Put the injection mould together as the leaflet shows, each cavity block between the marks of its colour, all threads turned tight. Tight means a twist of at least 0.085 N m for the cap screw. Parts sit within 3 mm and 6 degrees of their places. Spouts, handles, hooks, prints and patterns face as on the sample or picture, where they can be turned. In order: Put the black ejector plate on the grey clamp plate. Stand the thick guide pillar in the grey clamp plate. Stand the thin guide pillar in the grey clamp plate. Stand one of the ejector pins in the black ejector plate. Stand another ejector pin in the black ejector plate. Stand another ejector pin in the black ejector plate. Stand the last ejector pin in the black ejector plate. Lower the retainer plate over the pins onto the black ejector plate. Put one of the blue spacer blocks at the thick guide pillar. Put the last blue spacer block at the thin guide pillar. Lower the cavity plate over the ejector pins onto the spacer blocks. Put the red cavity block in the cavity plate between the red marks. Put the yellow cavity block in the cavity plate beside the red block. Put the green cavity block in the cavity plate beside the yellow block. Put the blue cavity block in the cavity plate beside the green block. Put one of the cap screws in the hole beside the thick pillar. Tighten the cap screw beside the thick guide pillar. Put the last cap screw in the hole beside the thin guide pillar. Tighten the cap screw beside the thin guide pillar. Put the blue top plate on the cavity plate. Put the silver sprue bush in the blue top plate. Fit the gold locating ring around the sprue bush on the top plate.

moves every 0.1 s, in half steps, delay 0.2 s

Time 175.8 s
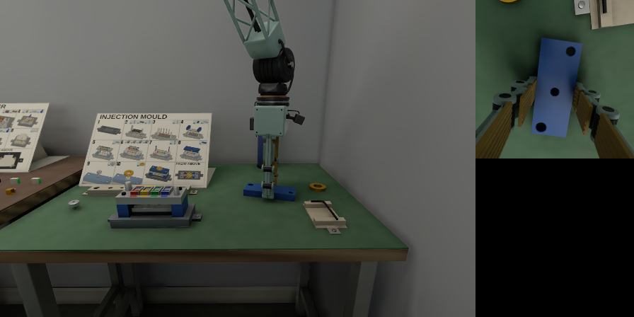C516 R525571413500600500471500404057e470406346

R487434495500494500500
R473412488500492500500
R450404478500492500500
R432412470498492500500
R418432463498492500500
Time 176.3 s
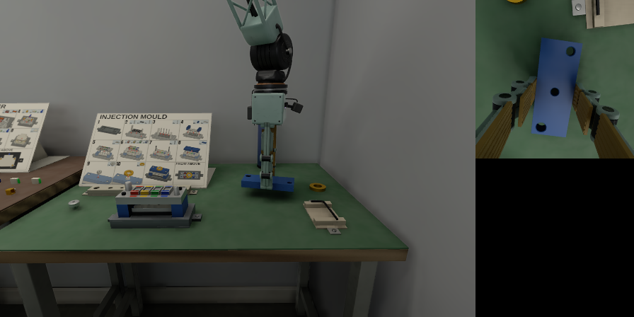C516 R521558411501600501476501403057e464392342

R409450461497492503500
R405462458497492505500
R404470456495492505500
R402478456497492503500
R400484457497492503500
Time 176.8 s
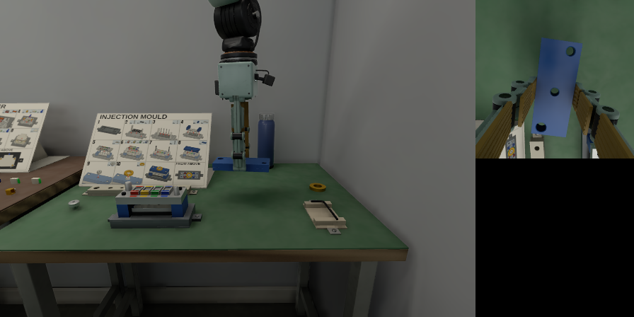C516 R499544402502600502483502402057e449371335

R400486455497492505500
R402490456495492505500
R400496457495490505500
R400500457497490503500
R405502458498492502500
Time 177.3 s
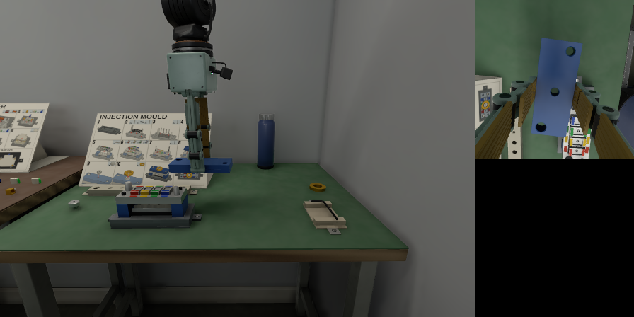C516 R472542390501600501490501400057e435360332

R411502460497492505500
R434500472497494505500
R459500480497496505500
R481498490
hold
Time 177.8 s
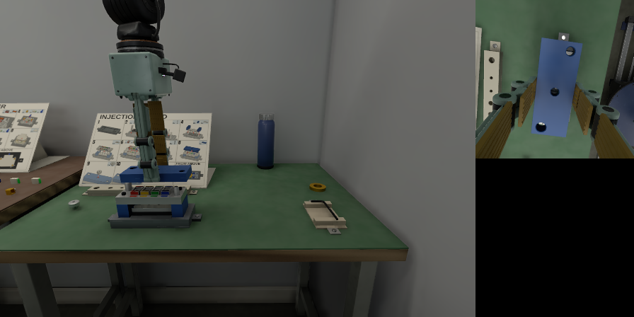C516 R452544381502600501497501400057e426355331

hold
hold
hold
hold
R500502500
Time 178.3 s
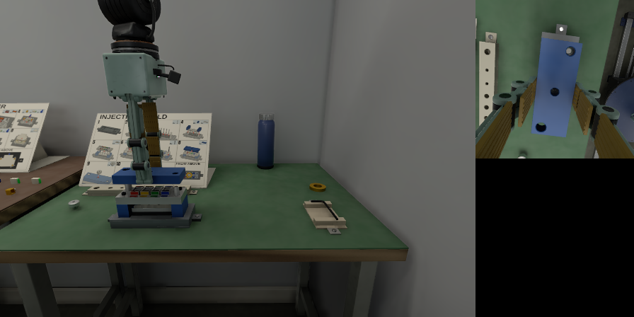C516 R449544380500600500498500400057e425355331

R500510500498500500500
R500516500
R500514500
R500512498
R500510498
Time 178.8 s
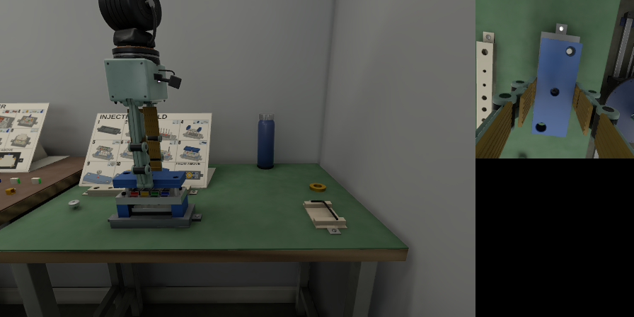C516 R449548380500600499498499400057e427358334

R500508500
R500504500
R500502500
R500500500
R500500500
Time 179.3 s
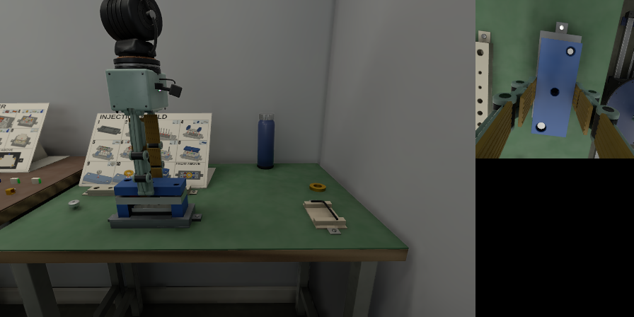C516 R449552380500600499498499400057e428360336

R500500500
hold
hold
R500504500500500500510
R500502500500500500506
hold
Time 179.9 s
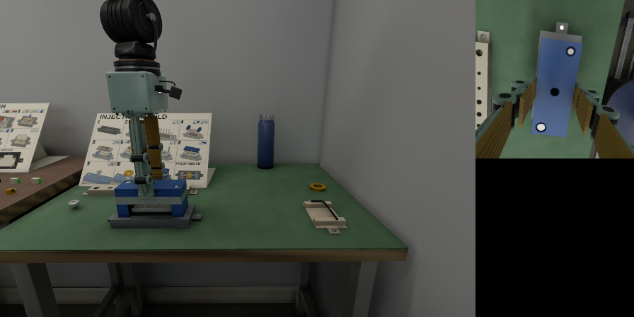C516 R449552380500600500498499400057e428360336

R500498498
hold
hold
hold
hold
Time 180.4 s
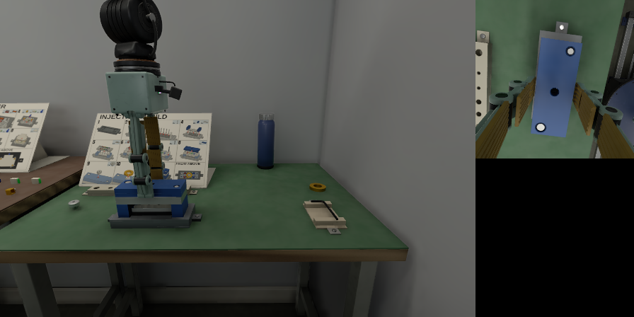C516 R449552380500600500498500400063e428360336

R500488500
R498472500
R490454502
R479450505500500500474
R450462513
R420478520
